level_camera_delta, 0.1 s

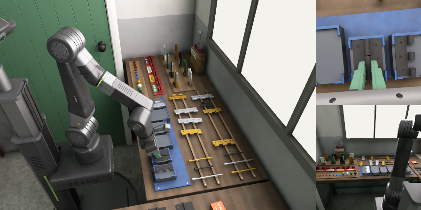R -16 837 666, 29 96 5, 18 0 -98, 10. Base. Camera 881, -1 64 77, 100 2 0

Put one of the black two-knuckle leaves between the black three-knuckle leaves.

R500500500500500500511 B500500500
